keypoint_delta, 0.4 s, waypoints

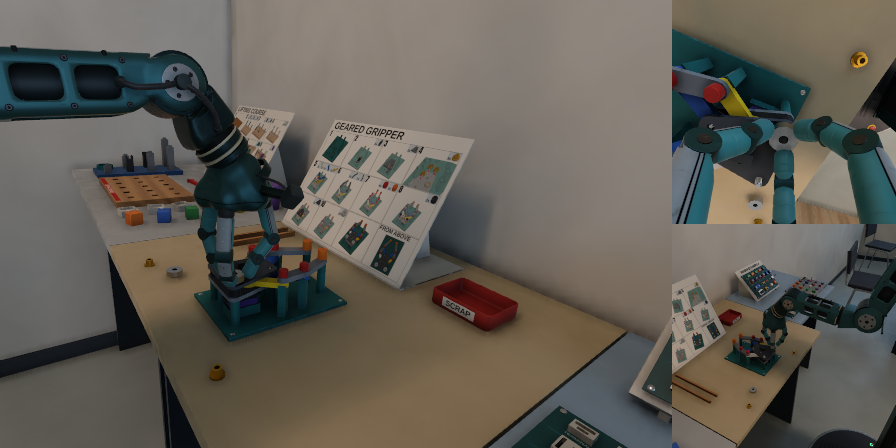R -123 232 487, -1 100 -1, -87 -1 -50, 21, tips 0 -19 152, 16 9 152, -16 10 151. Base. Camera 318, 2 31 95, 100 -7 0

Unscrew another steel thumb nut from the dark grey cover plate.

R499497500510500491491500509t500497499i503502500m497502500 B500500500
